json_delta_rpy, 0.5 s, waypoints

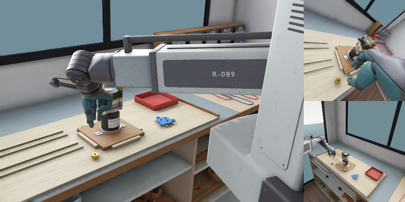R 484 405 143, 0 0 -100, 88 -48 0, 30, tips 15 25 122, 24 70 122, 6 71 123, -8 30 75, -17 31 65. Base. Camera -399 533 572, 87 -31 -38, -32 -95 3

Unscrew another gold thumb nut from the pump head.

{"arm": {"position": {"x": 40.2, "y": -20.9, "z": 87.9}, "rotation": {"roll": -0.3, "pitch": -0.1, "yaw": -35.8}, "grip": 0.33, "thumb": {"thumb_x": 0.2, "thumb_y": -0.2, "thumb_z": 0.0}, "index": {"index_x": 0.0, "index_y": 0.1, "index_z": 0.0}, "middle": {"middle_x": 0.0, "middle_y": -0.6, "middle_z": -0.1}, "ring": {"ring_x": 0.0, "ring_y": 1.5, "ring_z": 3.4}, "little": {"little_x": -0.1, "little_y": 1.5, "little_z": 4.6}}, "base": {"forward": 0.9, "left": -0.5, "turn_left": 0.0}}
